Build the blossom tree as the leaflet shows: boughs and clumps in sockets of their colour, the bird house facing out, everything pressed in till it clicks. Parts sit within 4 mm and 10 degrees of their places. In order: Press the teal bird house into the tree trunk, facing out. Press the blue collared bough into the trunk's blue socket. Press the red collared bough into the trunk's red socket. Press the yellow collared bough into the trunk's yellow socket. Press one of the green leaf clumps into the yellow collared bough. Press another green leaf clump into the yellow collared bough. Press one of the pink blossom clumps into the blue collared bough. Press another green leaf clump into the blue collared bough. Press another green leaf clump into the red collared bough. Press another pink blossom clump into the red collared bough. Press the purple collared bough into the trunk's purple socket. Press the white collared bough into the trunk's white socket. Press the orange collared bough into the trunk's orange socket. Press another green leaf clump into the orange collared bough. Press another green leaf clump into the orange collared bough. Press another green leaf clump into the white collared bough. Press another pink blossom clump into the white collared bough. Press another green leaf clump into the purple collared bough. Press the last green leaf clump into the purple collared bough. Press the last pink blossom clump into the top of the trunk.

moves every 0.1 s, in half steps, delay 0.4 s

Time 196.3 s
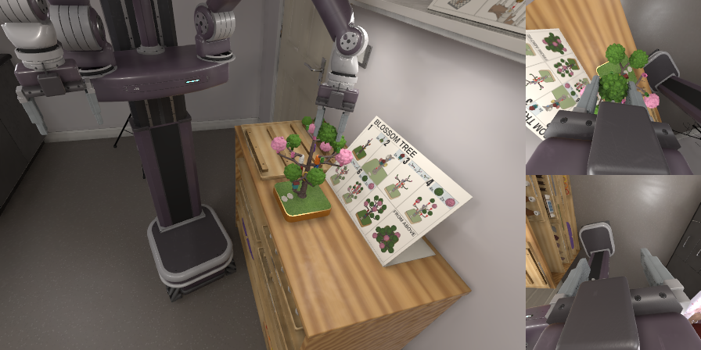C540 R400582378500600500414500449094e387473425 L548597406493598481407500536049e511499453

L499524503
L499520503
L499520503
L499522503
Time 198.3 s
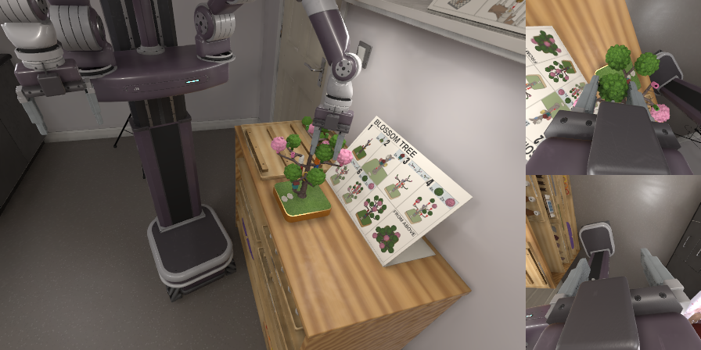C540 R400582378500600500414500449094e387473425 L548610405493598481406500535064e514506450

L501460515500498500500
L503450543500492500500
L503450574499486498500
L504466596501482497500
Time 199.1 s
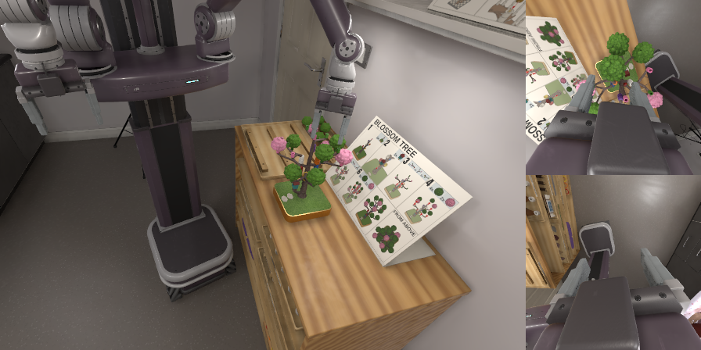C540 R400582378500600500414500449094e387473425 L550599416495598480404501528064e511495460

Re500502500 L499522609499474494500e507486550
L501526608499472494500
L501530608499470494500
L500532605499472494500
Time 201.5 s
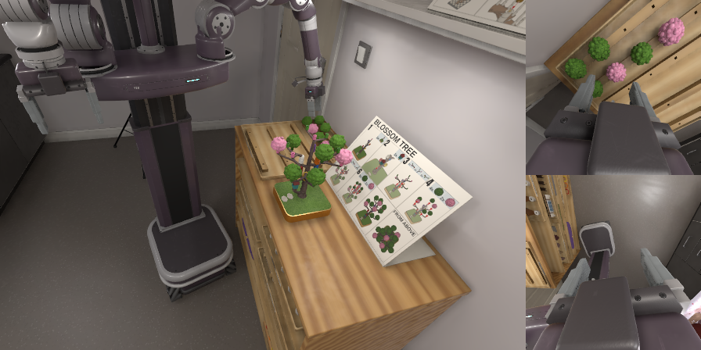C540 R400581379500600500414500449094e387473425 L572650542518598489453499412064e531536530

hold
hold
hold
L500516496
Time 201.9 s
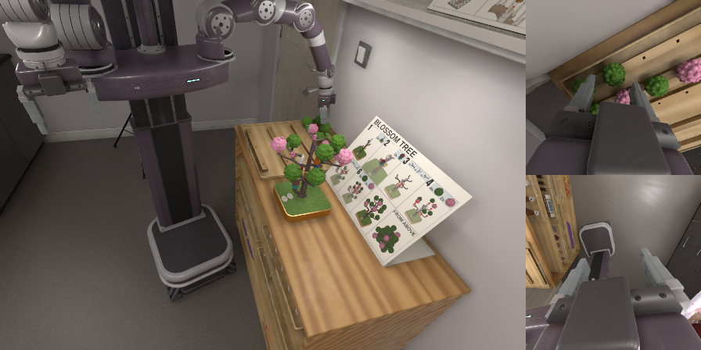C540 R400582379500600500414500449094e387473425 L584658542519598492465499406064e534547527

L502532490502502499500
L503538492
L501538497
L498528501500500500500
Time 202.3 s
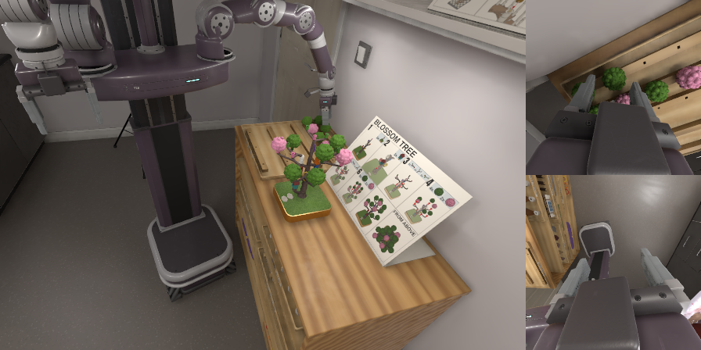C540 R400582379500600500414500449094e387473425 L585658542519598493465500406064e534547527

L497518499
hold
L497500499
hold
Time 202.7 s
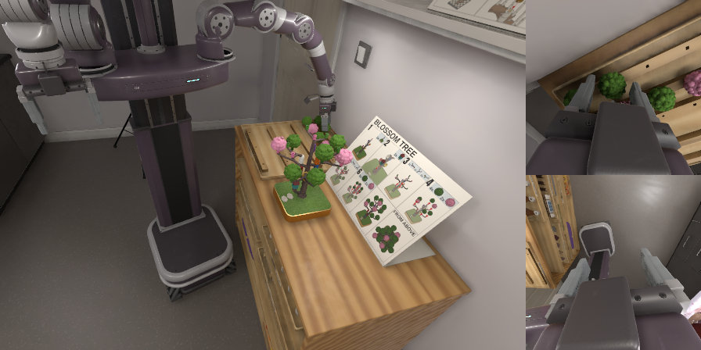C540 R400582379500600500414500449094e387473425 L585667540519598493464500407064e534557526

L498498501500500500460
L498498501500500500460
L498498501500500500460
L499498498500500500490
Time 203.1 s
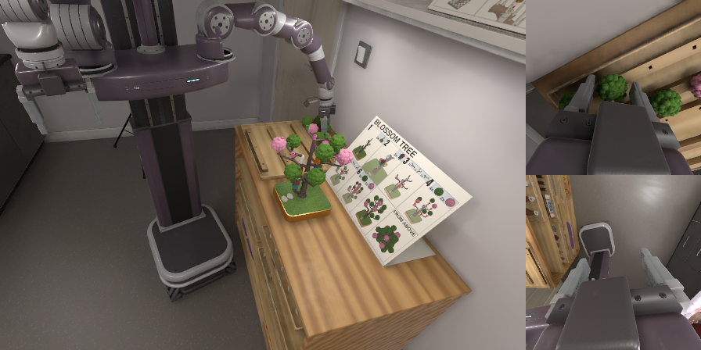C540 R400582379500600500414500449094e387473425 L585669540519598493464500407064e534558526

L499496498500500500490
L497496499500500500490
hold
hold
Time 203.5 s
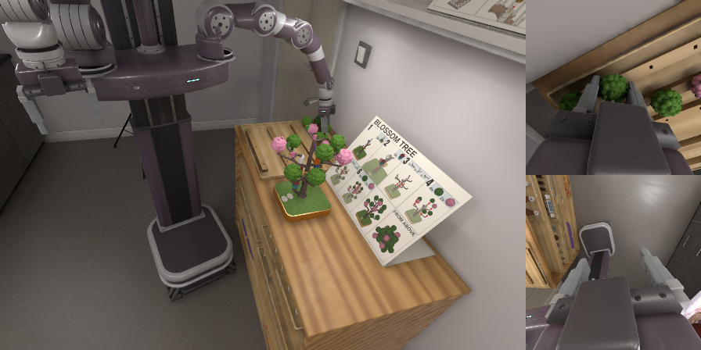C540 R400582379500600500414500449094e387473425 L585669541519598493464500407049e534558526

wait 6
L499476498
L500454491
L509454458500498500500
L517466421500496500500
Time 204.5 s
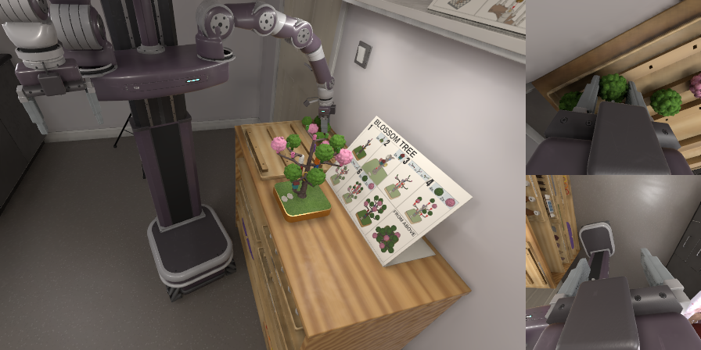C540 R400582379500600500414500449094e387473425 L585669541519598493464500407049e534558526

L519472402501494502500
L515474397499492503500
L508470396498492501500
L500466400498494501500
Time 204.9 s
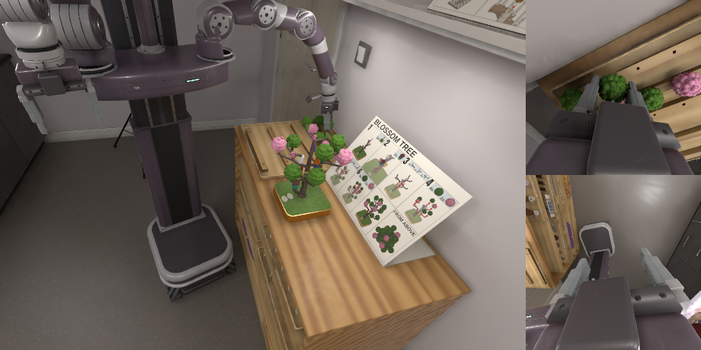C540 R400582379500600500414500449094e387473425 L588660532519598494466501406049e537548520

L495460402499494503500
L490454405499494503500
L482448407499492503500
L475444412499492503500
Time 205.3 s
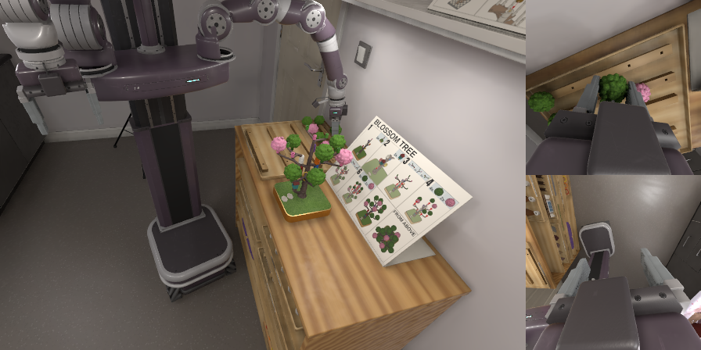C540 R400582379500600500414500449094e387473425 L590654509519598496472501404049e540539506

L471440416499490503500
L466436421499490503500
L462432425499490503500
L460432431499488503500
